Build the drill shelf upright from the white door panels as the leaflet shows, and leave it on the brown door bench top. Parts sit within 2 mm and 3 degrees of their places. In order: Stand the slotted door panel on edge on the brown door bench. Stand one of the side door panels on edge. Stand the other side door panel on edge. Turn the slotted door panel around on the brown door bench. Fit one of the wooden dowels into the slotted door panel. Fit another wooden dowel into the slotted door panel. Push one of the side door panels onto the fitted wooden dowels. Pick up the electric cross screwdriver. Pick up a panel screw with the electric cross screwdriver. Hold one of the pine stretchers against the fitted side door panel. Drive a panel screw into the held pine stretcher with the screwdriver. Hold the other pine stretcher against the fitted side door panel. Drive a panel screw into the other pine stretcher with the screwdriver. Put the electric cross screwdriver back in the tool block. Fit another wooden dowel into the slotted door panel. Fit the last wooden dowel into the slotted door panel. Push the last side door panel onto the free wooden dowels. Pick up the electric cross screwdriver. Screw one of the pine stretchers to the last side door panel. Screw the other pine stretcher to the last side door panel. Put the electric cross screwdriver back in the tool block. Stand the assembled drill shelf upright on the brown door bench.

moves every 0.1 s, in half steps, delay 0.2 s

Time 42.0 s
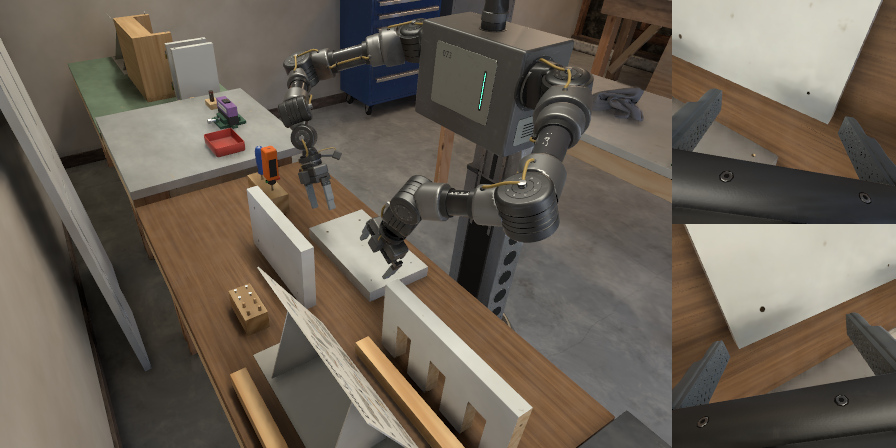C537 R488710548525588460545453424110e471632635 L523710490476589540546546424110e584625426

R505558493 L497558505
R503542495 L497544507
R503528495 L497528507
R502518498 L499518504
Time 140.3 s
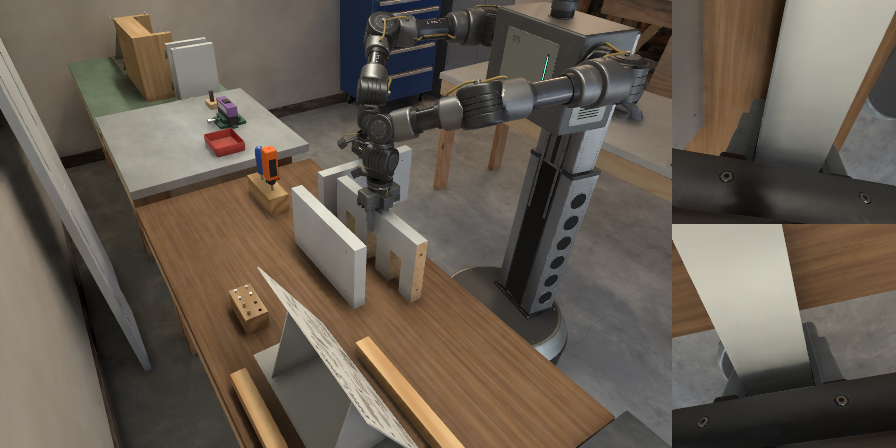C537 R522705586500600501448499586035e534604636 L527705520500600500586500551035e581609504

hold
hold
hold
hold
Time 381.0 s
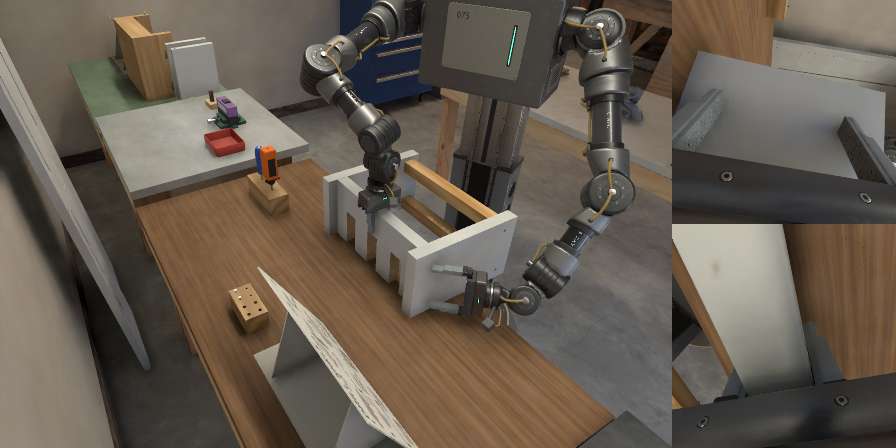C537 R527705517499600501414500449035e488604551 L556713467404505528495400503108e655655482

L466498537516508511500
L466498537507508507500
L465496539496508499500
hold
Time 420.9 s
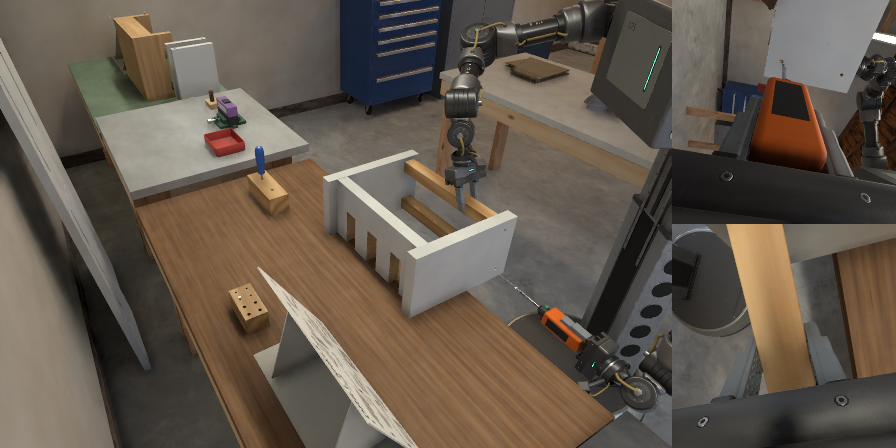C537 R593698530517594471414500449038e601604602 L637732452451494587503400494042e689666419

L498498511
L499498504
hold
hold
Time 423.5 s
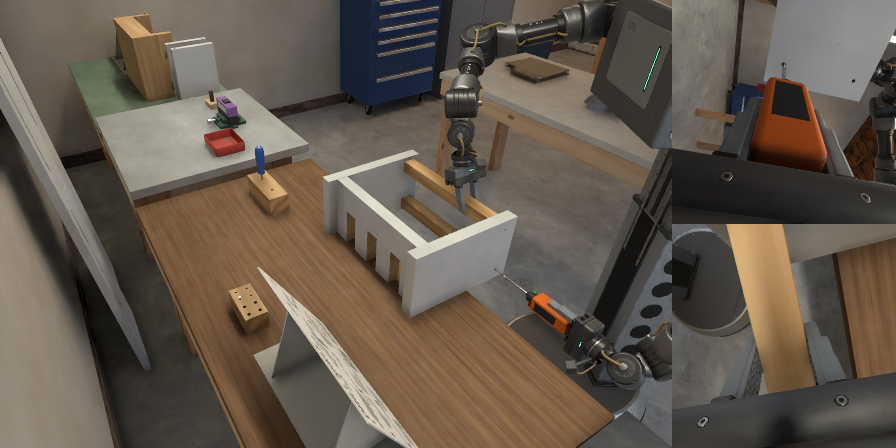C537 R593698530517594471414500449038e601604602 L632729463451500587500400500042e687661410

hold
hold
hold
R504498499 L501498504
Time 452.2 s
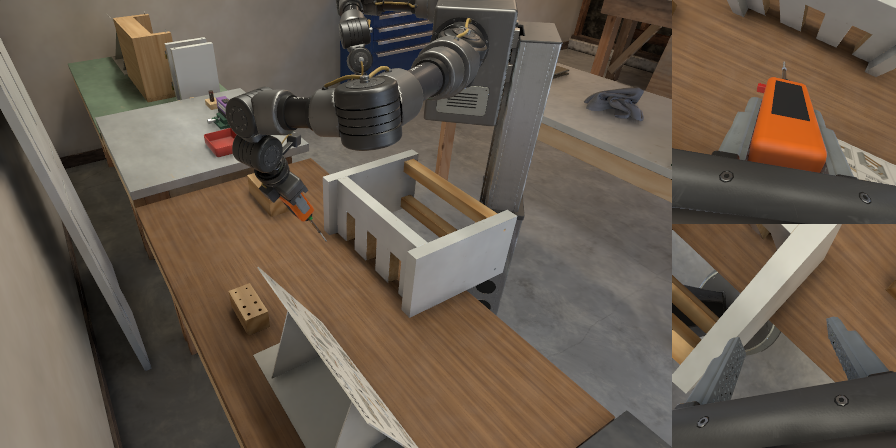C537 R515667589498594466400500507078e511585672 L477657478531584544572510431042e510579425

L533492512506468448500e481510510
L532494510507466450500e487512508
L530498511505468450500e488510510
L530504511504468448500
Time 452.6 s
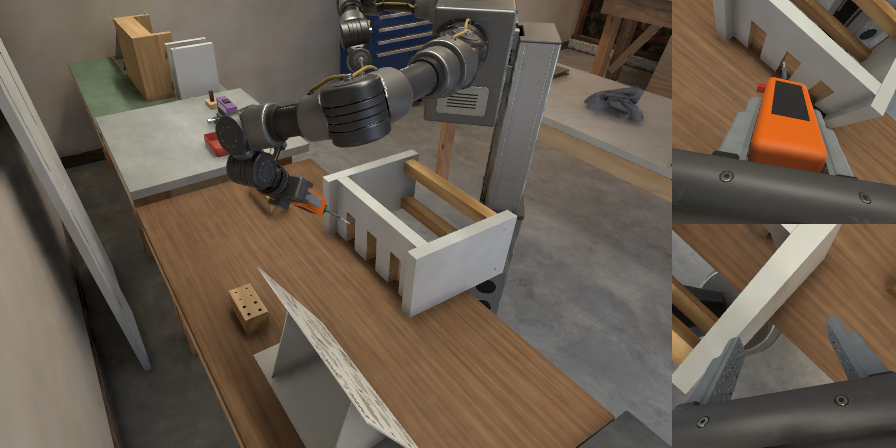C537 R515668589498594466400500507078e511585672 L483656480548568555584483449042e506580429

L530510511506468448500
L529510511507466450500
L527514511507466450500
L526514509507468450500
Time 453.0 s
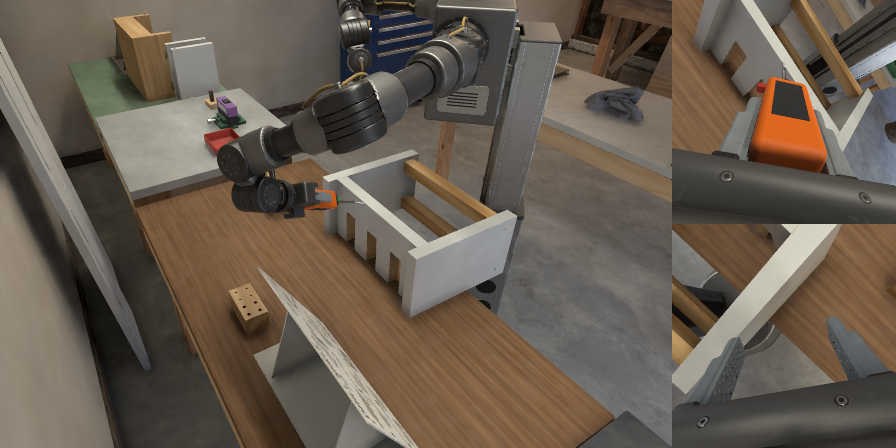C537 R515667589498594466400500507078e511585672 L489657482555547569582454467042e504584430

L526514509506468448500
L527514511504466448500
L525514512505466450500
L520512506506470456500
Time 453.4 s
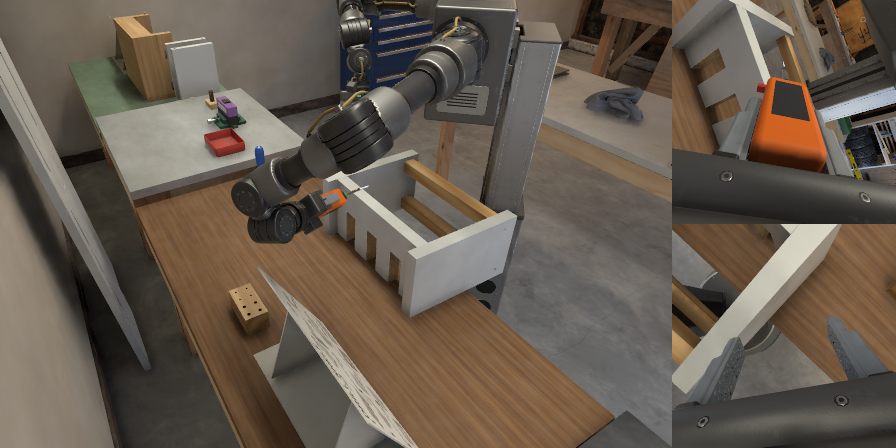C537 R515667589498594466400500507078e511585672 L494660484550525583566427482042e507592428

L517512505505474462500e561518468
L515510505504478465500e560510472
L511508506504478469500e558508473
L511508504503478471500
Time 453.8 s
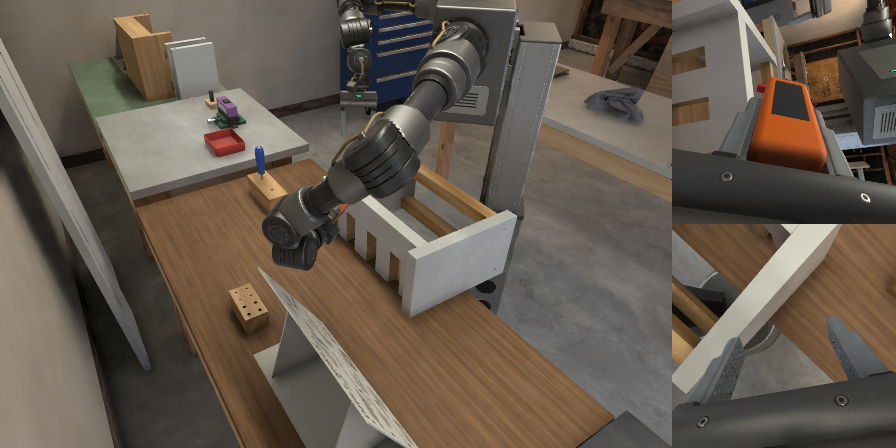C537 R515667589498594466400500507078e511585672 L499663485538509592543410491042e518599422

L511508504503480471500
L511510504504478467500
L511510506505476464500e543528492
L511510506504476467500
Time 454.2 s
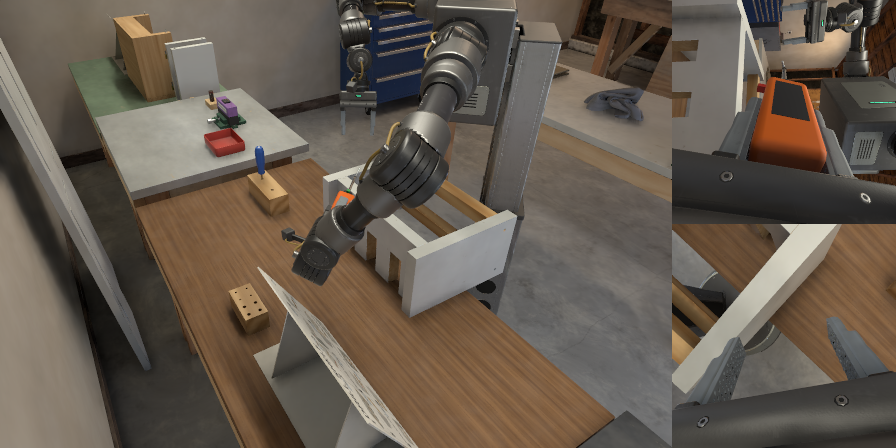C537 R515667589498594466400500507078e511585672 L501665486526500597523403494042e529601418

L509506504503482475500
L505504503503488485500
hold
hold
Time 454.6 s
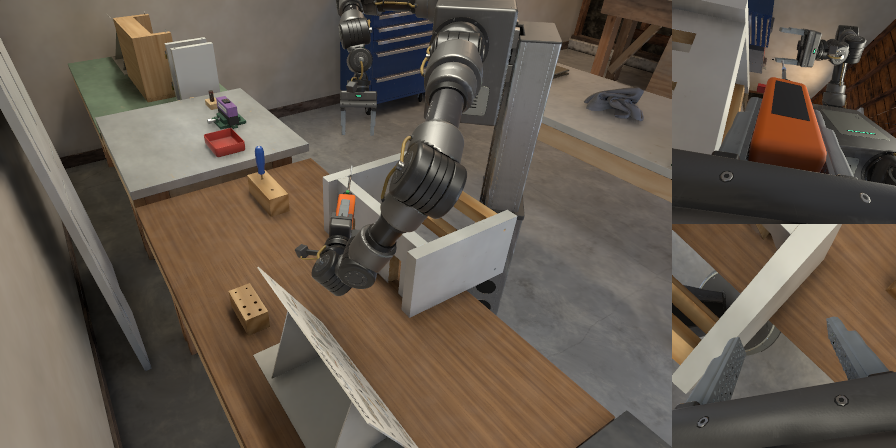C537 R515667589498594466400500507078e511585672 L503668487511495599502400494042e536606416

hold
hold
hold
B494500507
B484500519
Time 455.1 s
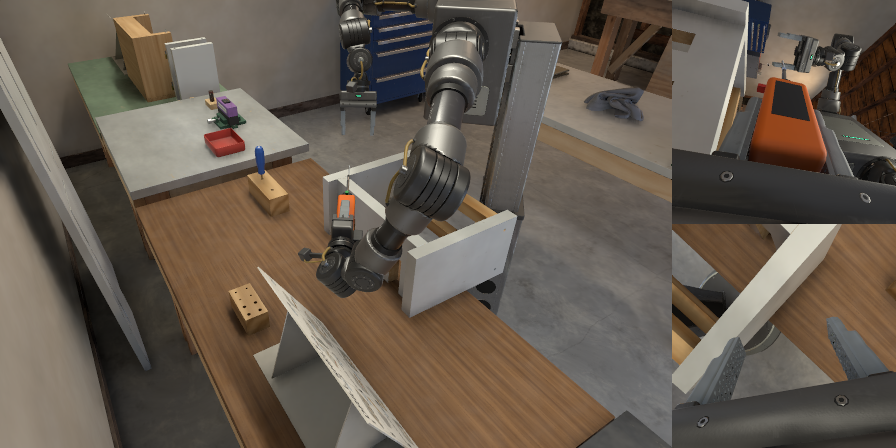C537 R515667589498594466400500507078e511585672 L503668487508494599499400494042e537607416

B473499532
L513496495 B462499543
R511496494 B454498552
L510496498 B448497561
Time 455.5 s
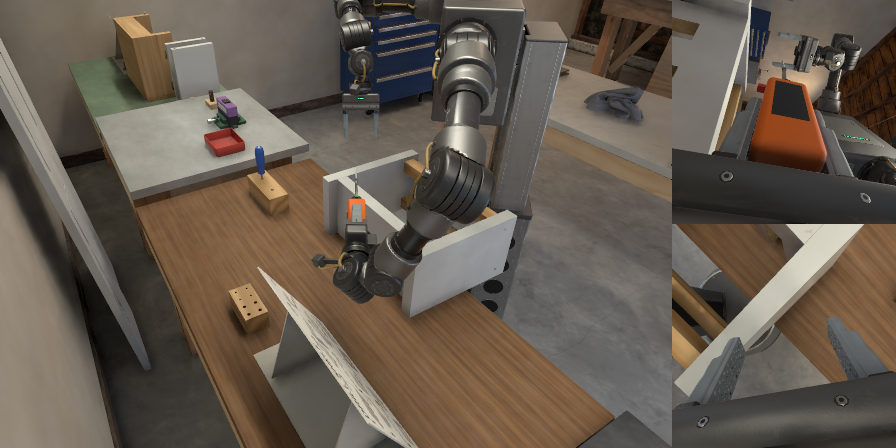C537 R518668583501594465400501501078e511585665 L513668481502494600499400494042e552607412

B442497568
B439496570
B438496574
B440496572
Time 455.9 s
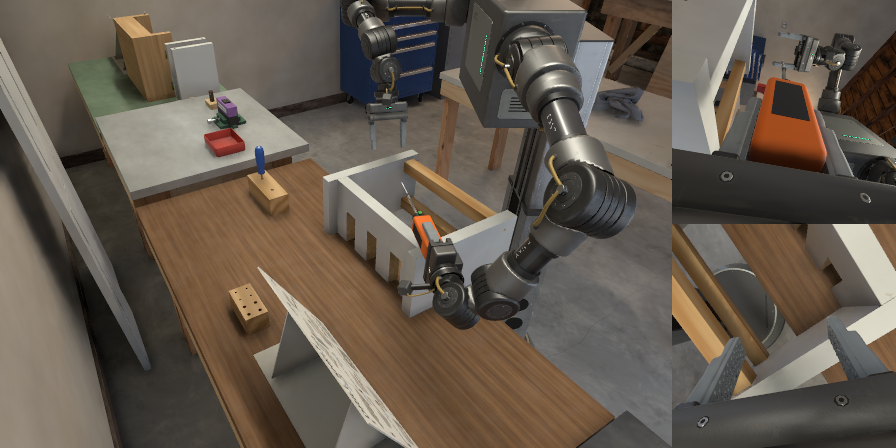C537 R540668564506594466402500482078e516585643 L554668462484494598501400494042e603607402

R502498502 B443497567
B449497560
B456498551
B466499540
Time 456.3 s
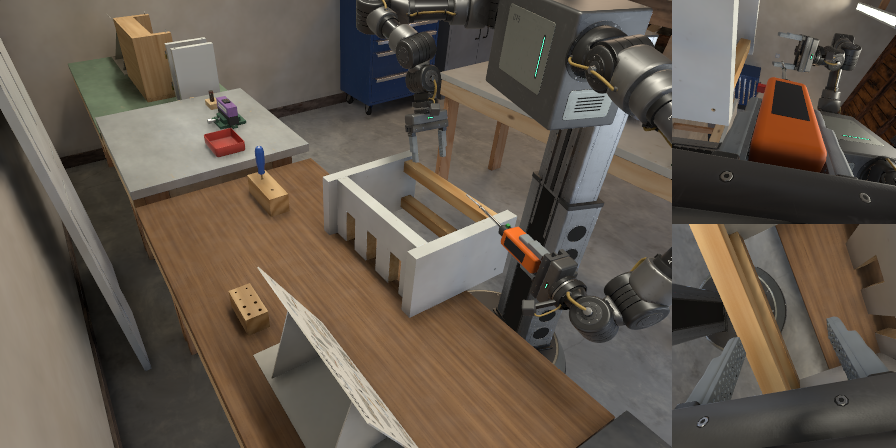C537 R568667547513594469408500461078e527585620 L604668451463493593503400494042e665607403

B477499527
R492502501 B487499516
L490500500
hold
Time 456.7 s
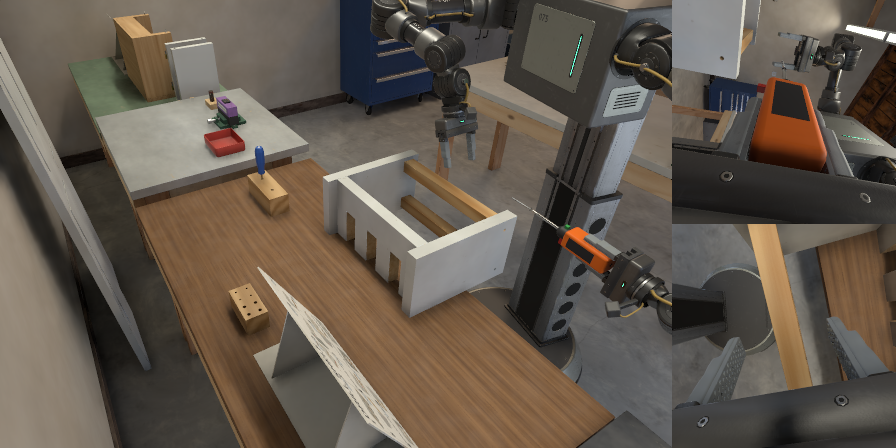C537 R585667541517594470414500450078e535585607 L634668450451494587503400495042e700607411

hold
L500498502
hold
hold
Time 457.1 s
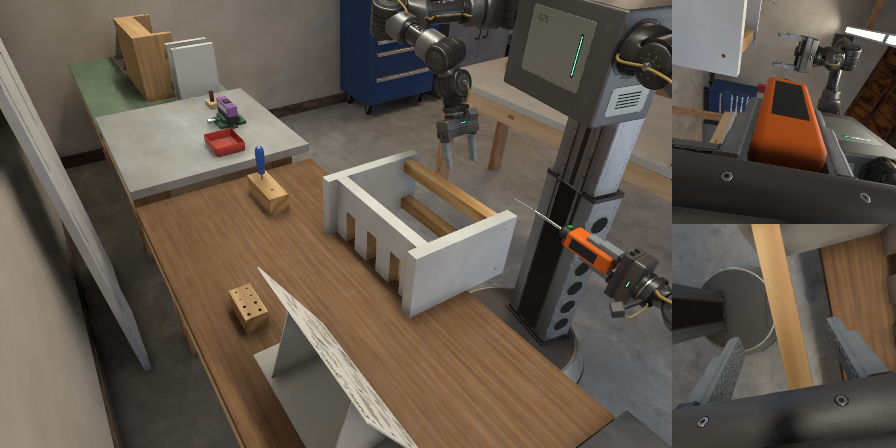C537 R585667541518594471414500449078e536585607 L633668450451494587503400494042e702607411

R500500502
hold
hold
L500498502
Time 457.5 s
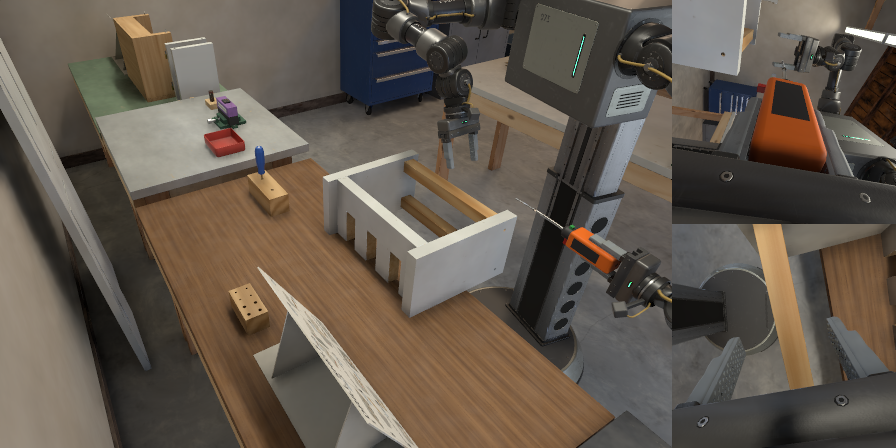C537 R586667541518594471414500449078e536585607 L634668450450494587503400494042e702607411

hold
L502506500 B500500500
L502522500
L504548497
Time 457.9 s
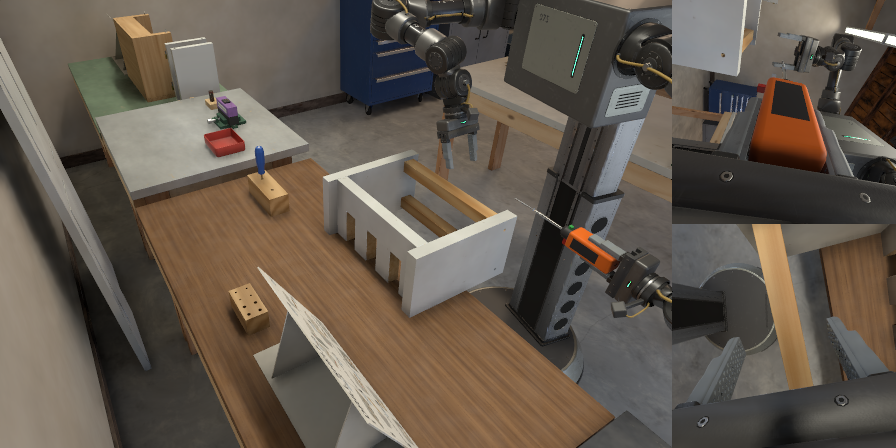C537 R586667541518594471414500449078e536585607 L634668450450494587503400495042e702607411

L507576497
L509598496
L509602496
L507588497
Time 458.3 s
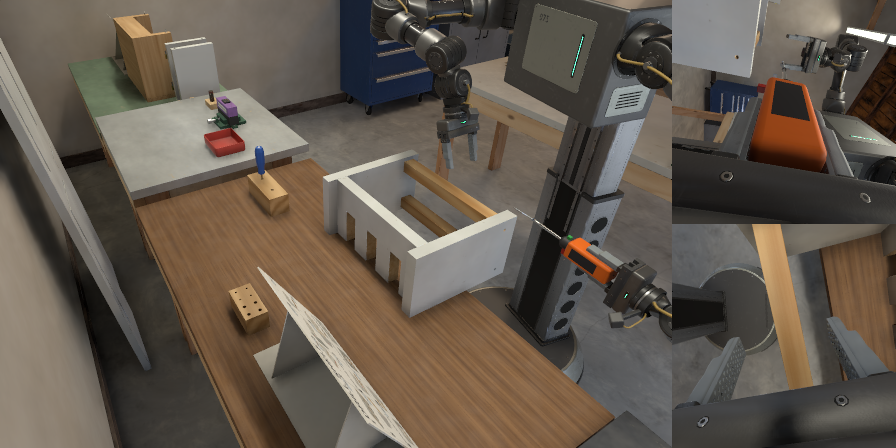C537 R586667541518594471414500449078e536585607 L635677450451493587503400494042e701615413

L506566499
L504540499
hold
hold
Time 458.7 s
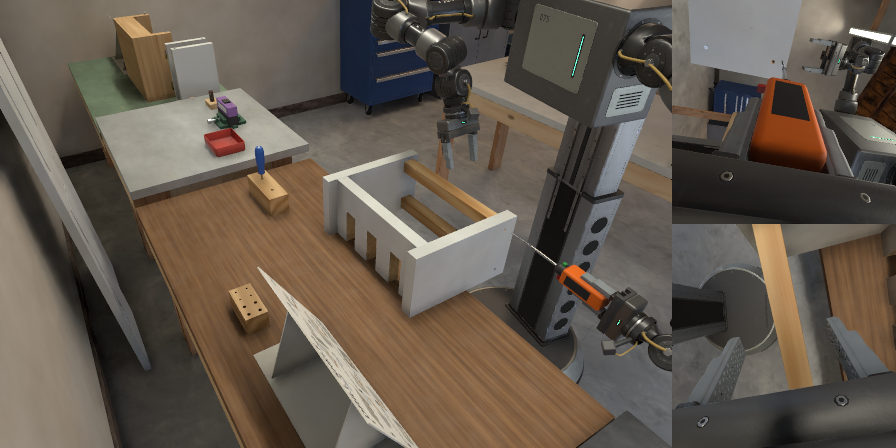C537 R586667541518594471414500449078e536585607 L637695449451493587504400494042e695630419

L500498502
hold
R500502500
R505514495
R510530490
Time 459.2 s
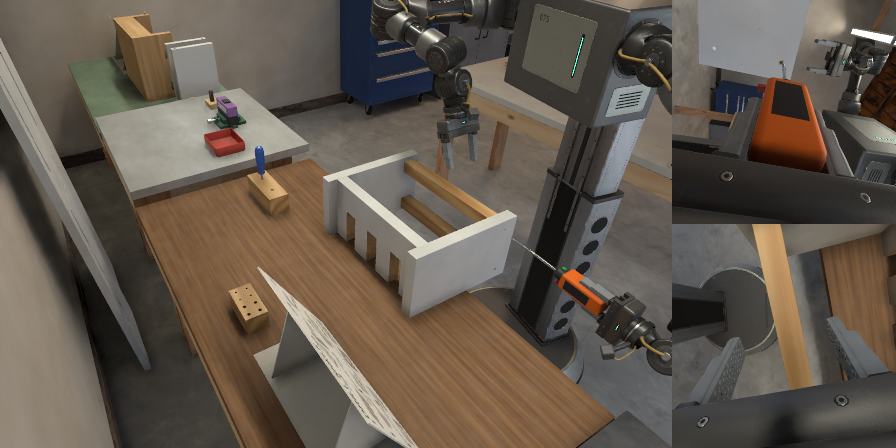C537 R586667541518594471414500449078e536585607 L637697448450494587503400495042e695632420

R517556481
R519578472
R523592469
R521594470
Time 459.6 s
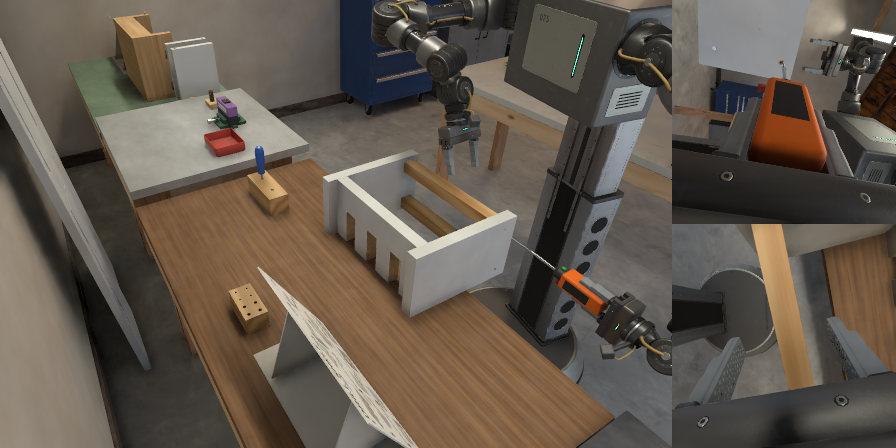C537 R587673539518594471414500449078e537591604 L637697449450494587503400495042e695632420

R518584474e521566474
R513568481
R508542488
R505524493
